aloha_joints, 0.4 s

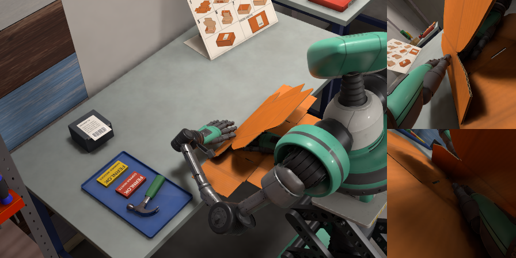R joints 6 35 -57 126 -40 -55 65, 383 -13 725, 44 13 -89, 86 24 46, 28, tips 54 105 74, 27 144 96, 6 153 103, -17 145 97, -40 123 85. L joints 40 32 -33 89 90 -75 -66, 489 78 773, -2 -28 -96, 1 96 -28, 27, tips 53 -105 74, 27 -140 101, 4 -153 102, -18 -145 98, -40 -123 85. Torso joints 200. Base. Camera -350 1028 2140, 50 -50 -70, -75 -66 -6
[0.693, 0.562, -0.571, 1.551, 1.571, -1.316, -1.154, 0.28, 0.053, -0.105, 0.074, 0.027, -0.140, 0.101, 0.004, -0.153, 0.102, -0.018, -0.145, 0.098, -0.040, -0.123, 0.085, 0.111, 0.608, -0.996, 2.194, -0.697, -0.954, 1.135, 0.30, 0.054, 0.105, 0.074, 0.027, 0.144, 0.096, 0.006, 0.153, 0.103, -0.017, 0.145, 0.097, -0.040, 0.123, 0.085, 0.200, 0.000, 0.000, 0.000]

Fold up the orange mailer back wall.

[0.780, 0.515, -0.585, 1.443, 1.566, -1.356, -1.196, 0.37, 0.065, -0.098, 0.077, 0.027, -0.144, 0.097, 0.004, -0.153, 0.103, -0.018, -0.145, 0.098, -0.040, -0.123, 0.085, 0.127, 0.601, -0.990, 2.180, -0.635, -0.979, 1.105, 0.27, 0.055, 0.104, 0.074, 0.027, 0.139, 0.101, 0.000, 0.152, 0.102, -0.018, 0.141, 0.101, -0.040, 0.122, 0.085, 0.199, 0.000, 0.000, 0.000]
